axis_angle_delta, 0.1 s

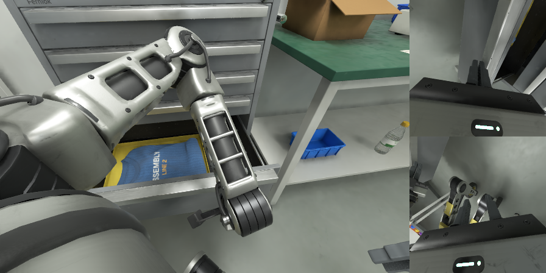R 391 -147 224, -34 47 -81, 36 -73 -57, 35. L 331 182 176, 39 46 -79, 52 60 61, 3. Base. Head 40 42. Camera 104 54 620, 57 48 -67, 64 -77 0

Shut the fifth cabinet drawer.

left position: 1.7 2.1 0.0; rotation: 0.78 -0.63 0.00 2.5; gripper: 0.7
base: 0.0 0.0 0.0
